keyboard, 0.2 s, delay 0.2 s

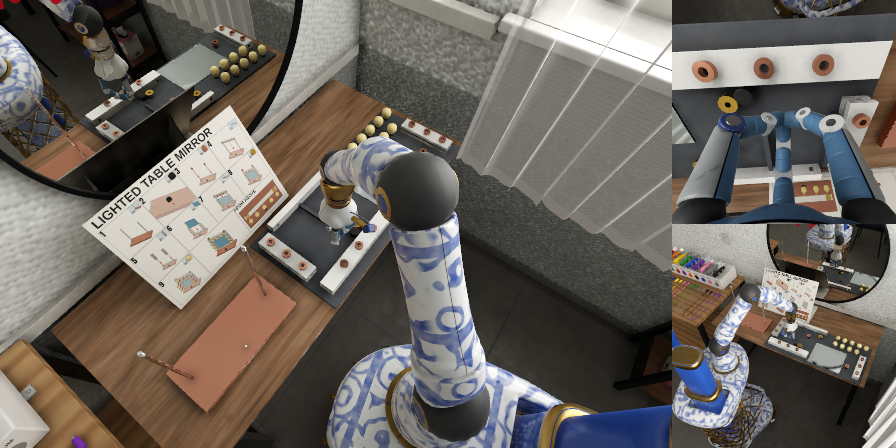R 7 840 464, 1 100 -5, -94 -1 -35, 0, tips 0 -6 141, 4 4 140, -6 2 141. Base. Camera 905, 0 86 51, 100 0 0

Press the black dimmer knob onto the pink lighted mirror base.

> a43 r27 s17 k5 l4 thumb 0 -4 3 index 6 3 5 middle -5 3 5
